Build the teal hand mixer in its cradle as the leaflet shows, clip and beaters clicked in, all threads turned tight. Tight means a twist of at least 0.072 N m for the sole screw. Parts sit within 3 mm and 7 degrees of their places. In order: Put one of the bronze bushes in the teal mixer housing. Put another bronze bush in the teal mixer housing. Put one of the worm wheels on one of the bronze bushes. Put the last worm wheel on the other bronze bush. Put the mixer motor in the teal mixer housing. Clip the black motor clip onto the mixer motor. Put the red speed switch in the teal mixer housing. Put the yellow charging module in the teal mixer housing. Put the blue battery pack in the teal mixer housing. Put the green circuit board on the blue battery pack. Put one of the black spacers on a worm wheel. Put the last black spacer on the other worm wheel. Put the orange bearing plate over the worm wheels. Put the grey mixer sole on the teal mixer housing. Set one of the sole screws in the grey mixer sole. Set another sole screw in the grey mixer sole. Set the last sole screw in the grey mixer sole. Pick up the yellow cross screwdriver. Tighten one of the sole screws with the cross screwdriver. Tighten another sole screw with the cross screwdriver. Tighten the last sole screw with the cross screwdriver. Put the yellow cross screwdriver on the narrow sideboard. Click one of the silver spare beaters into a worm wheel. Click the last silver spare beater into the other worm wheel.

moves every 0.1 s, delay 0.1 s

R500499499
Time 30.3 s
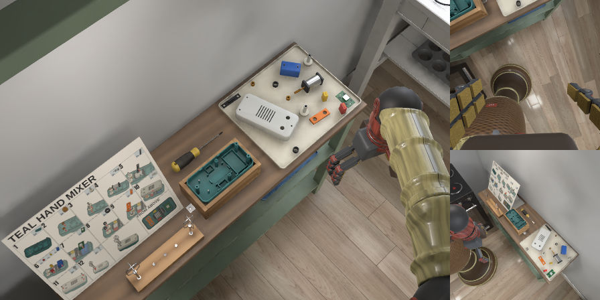C566 R574770363500600499594500534132e567659267

B502499500
B507496500
B514493500
R501499501 B522489499
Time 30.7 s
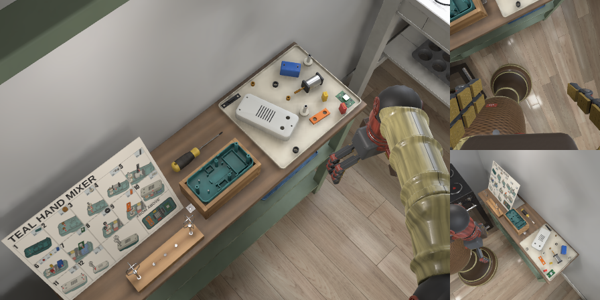C566 R574770363500600499594500534132e567659268

B528485499
B534482499
B538481499
B541479499
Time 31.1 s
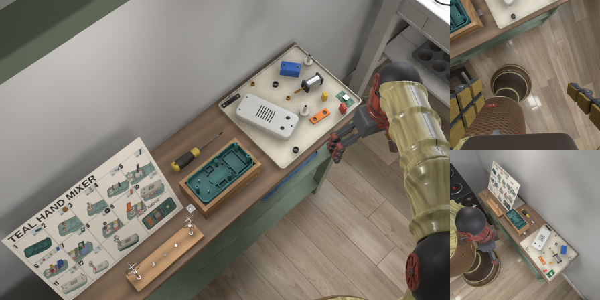C566 R576770378500600499594500534132e569659281

B542478499
B543478499
B542479499
B539480499
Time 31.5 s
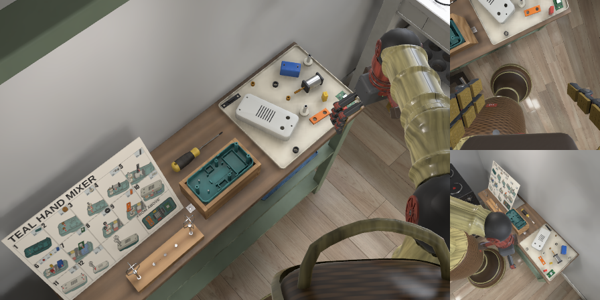C566 R580770398500600499594500534132e571659299

B534482499
B529485500
B523488500
B516492500
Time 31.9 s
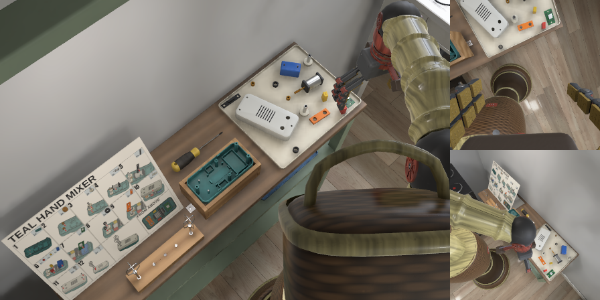C566 R582770413500600499594501534132e574659315

B509496499
hold
hold
hold
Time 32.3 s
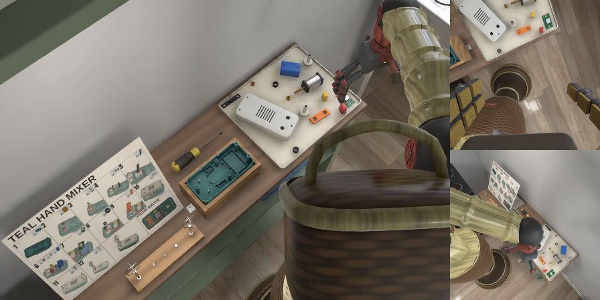C566 R582770416500600499594501533132e574659320

hold
hold
hold
hold
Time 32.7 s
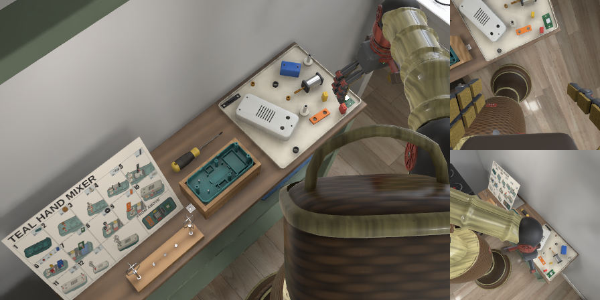C566 R582770416500600499594500533132e574659321

hold
R498494501500500500460
R494491506500499500460
R486494517500495500460
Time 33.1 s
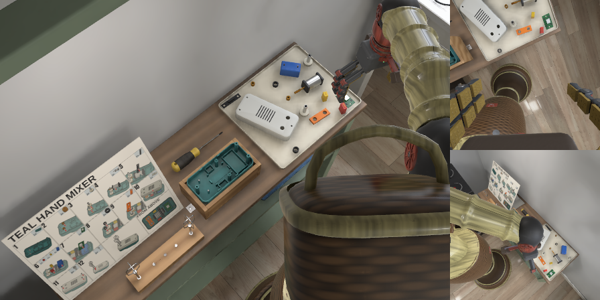C566 R582769416500600499594501533132e574659321

R478501527500492500500
R472509536500488500460
R470516539501485500460
R470522538501481500460
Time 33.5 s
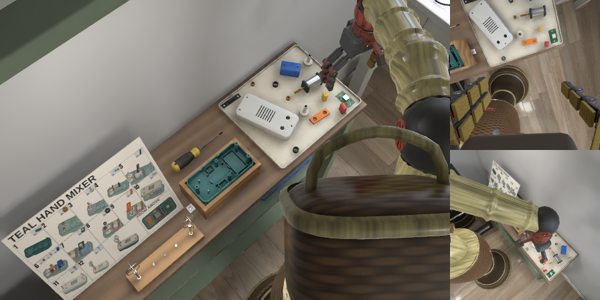C566 R572770429501600498589500546113e573661330

R472526535501479501460
R474530533501478501460
R476535531502478501460
R477539528502477500460
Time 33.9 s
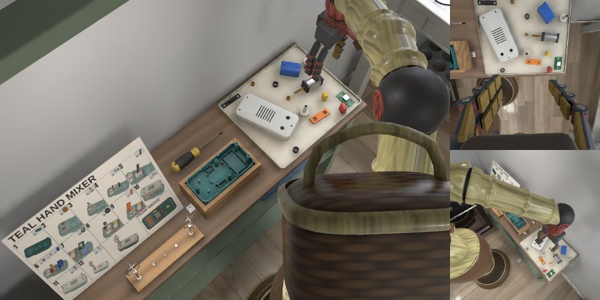C566 R560782444501600498571501570076e569668347

R480542526502476500460
R482545522501476500464
R485548519501476501500
R488550515501477501500
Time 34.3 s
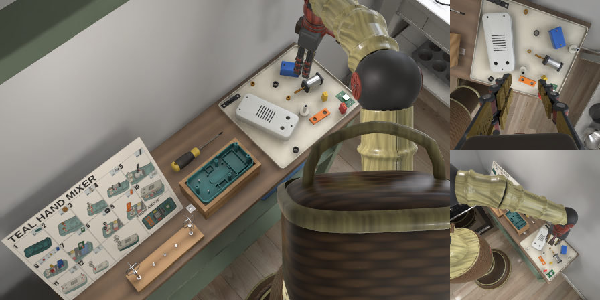C566 R552801454501600498544501590040e564678362

R491551513502478501500
R493552509502480500500
R495552507501482500500
R497551504501485500500
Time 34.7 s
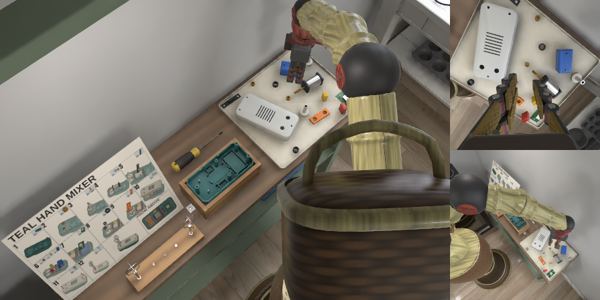C566 R548822460501600499516501599026e561689374

R498547502501488501500
R499535500502493501500
R501523499
R501510498501499500500
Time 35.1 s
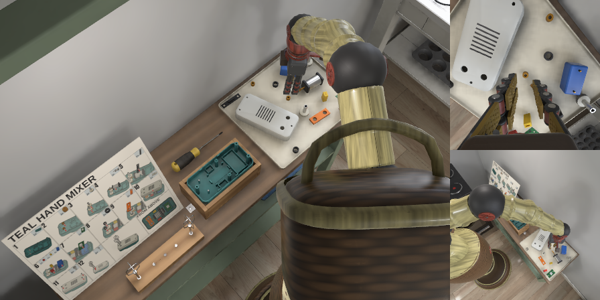C566 R547840461500600500502500600026e559700382

hold
hold
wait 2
R501497499
R501497498
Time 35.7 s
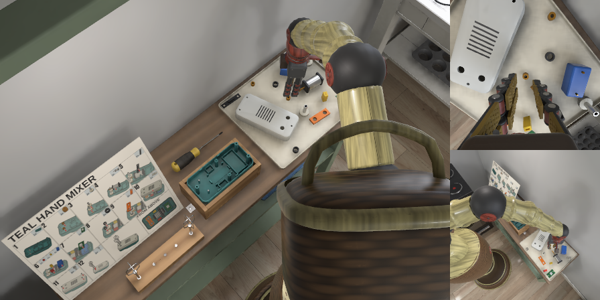C566 R547842461500600500501500600026e559701383

hold
R500498498
hold
hold
R500505500
